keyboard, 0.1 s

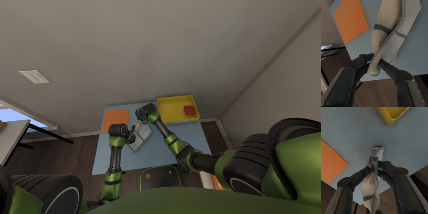R -135 779 384, 0 100 0, 88 0 -48, 4, tips 0 -13 146, 12 9 148, -12 8 147. L -239 779 247, -33 91 25, 84 40 -36, 3, tips 0 13 146, 12 -7 148, -12 -6 148. Base. Head -8 56. Camera 1779, 0 83 56, 100 0 0

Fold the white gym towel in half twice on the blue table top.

R> a7 r14 w5 x4 L> a6 r13 w5 i2 j3 x3
